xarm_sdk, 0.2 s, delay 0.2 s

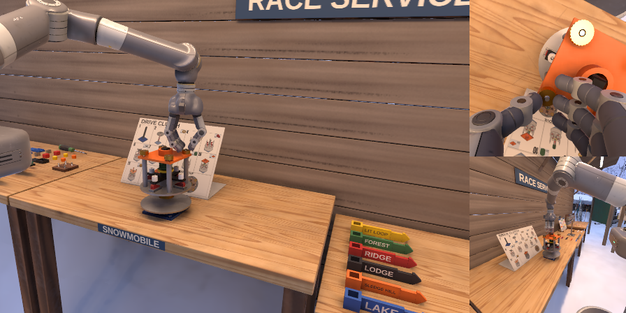R 624 -191 242, 0 0 -100, -32 95 0, 14, tips 0 -20 176, 30 18 178, 0 17 178, -30 18 178. Base. Camera -290 -714 496, 90 34 -27, 36 -93 5
arm.set_servo_cartesian([623.6, -190.8, 241.7, 180.0, -0.1, -161.1])
arm.set_gripper_position(77)
arm.move_thumb(0.0, -19.7, 175.9)
arm.move_index(30.3, 18.0, 177.9)
arm.move_middle(0.0, 17.4, 178.2)
arm.move_ring(-30.3, 18.0, 178.1)
base.move(0.0, 0.0, 0.0)

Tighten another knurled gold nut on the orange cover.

arm.set_servo_cartesian([622.5, -191.0, 244.1, 179.9, -0.1, -113.2])
arm.set_gripper_position(83)
arm.move_thumb(0.0, -20.4, 175.9)
arm.move_index(30.3, 18.3, 178.0)
arm.move_middle(0.0, 17.3, 178.1)
arm.move_ring(-30.3, 18.4, 178.3)
